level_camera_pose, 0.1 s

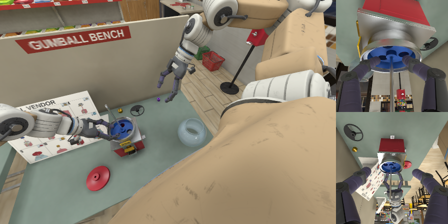R -19 330 351, -47 86 -19, 38 0 -92, 76, tips 0 -47 146, 0 46 147. L -256 474 246, 42 84 34, -64 0 77, 40, tips 0 27 146, 0 -29 147. Base. Head -44 53. Camera 665, 0 80 60, 100 0 0
R495582338453586481538500408076t500500500i500500500 L436618311542584534436500577040t500500500i500500500 B500500500 E500500

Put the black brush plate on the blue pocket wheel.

L435616310542584534437500577037i500503500
